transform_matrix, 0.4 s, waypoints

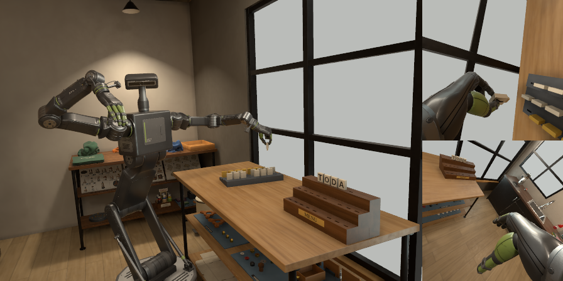R 303 -386 466, 0 0 -100, 100 0 0, 96, tips 15 -12 123, 21 106 124, 4 106 125, -13 107 122, -28 104 102. L 498 598 233, -8 45 -89, -96 -29 -6, 0, tips 15 -36 124, 16 -58 125, 6 -44 63, -10 -42 56, -22 -41 51. Base. Camera 1433 -1168 566, -61 78 -15, 79 61 -6
right matrix: -0.001 1.000 0.000 0.303 1.000 0.001 0.000 -0.386 0.000 0.000 -1.000 0.466; gripper: 0.096; thumb: 0.015 -0.012 0.123; index: 0.021 0.106 0.124; middle: 0.004 0.106 0.125; ring: -0.013 0.107 0.122; little: -0.028 0.104 0.102
left matrix: 0.285 -0.955 -0.077 0.498 -0.843 -0.288 0.455 0.598 -0.457 -0.065 -0.887 0.233; gripper: 0.000; thumb: 0.015 -0.036 0.124; index: 0.016 -0.058 0.125; middle: 0.006 -0.044 0.063; ring: -0.010 -0.042 0.056; little: -0.022 -0.041 0.051
base: 0.000 0.000 0.000

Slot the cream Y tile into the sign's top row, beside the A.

right matrix: -0.001 1.000 0.001 0.299 1.000 0.001 -0.001 -0.385 -0.001 0.001 -1.000 0.468
left matrix: 0.285 -0.955 -0.075 0.495 -0.843 -0.288 0.454 0.599 -0.455 -0.066 -0.888 0.233; thumb: 0.017 -0.049 0.120; index: 0.018 -0.046 0.121; ring: -0.010 -0.042 0.057; little: -0.021 -0.041 0.051
base: 0.028 -0.014 -0.015
